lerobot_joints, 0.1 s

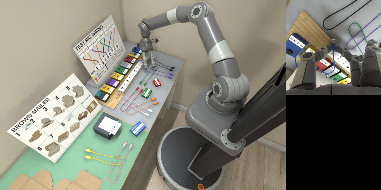R joints 39 65 38 73 -61 66 -160, 703 -192 865, 0 0 -100, -86 52 0, 10, tips 0 -18 176, 30 109 170, 0 16 178, -30 101 173. Torso joints 813. Base. Camera 64 595 1777, 37 -44 -82, -76 -65 0
{"j1.pos": 38.5, "j2.pos": 64.7, "j3.pos": 38.4, "j4.pos": 73.2, "j5.pos": -60.6, "j6.pos": 66.1, "j7.pos": -159.7, "grip.pos": 7, "thumb_x.pos": 0.0, "thumb_y.pos": -18.0, "thumb_z.pos": 175.7, "index_x.pos": 30.3, "index_y.pos": 108.8, "index_z.pos": 169.8, "middle_x.pos": 0.0, "middle_y.pos": 15.6, "middle_z.pos": 178.1, "ring_x.pos": -30.3, "ring_y.pos": 101.0, "ring_z.pos": 173.1, "t1.pos": 812.7, "forward.pos": 0.0, "left.pos": 0.0, "turn_left.pos": 0.0}

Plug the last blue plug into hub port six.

{"j1.pos": 38.5, "j2.pos": 64.9, "j3.pos": 38.3, "j4.pos": 73.2, "j5.pos": -60.6, "j6.pos": 65.8, "j7.pos": -159.5, "grip.pos": 0, "thumb_x.pos": 0.0, "thumb_y.pos": -13.3, "thumb_z.pos": 174.5, "index_x.pos": 30.3, "index_y.pos": 111.2, "index_z.pos": 167.9, "middle_x.pos": 0.0, "middle_y.pos": 7.9, "middle_z.pos": 176.0, "ring_x.pos": -30.3, "ring_y.pos": 101.5, "ring_z.pos": 173.1, "t1.pos": 812.6, "forward.pos": 0.2, "left.pos": 0.0, "turn_left.pos": 0.0}
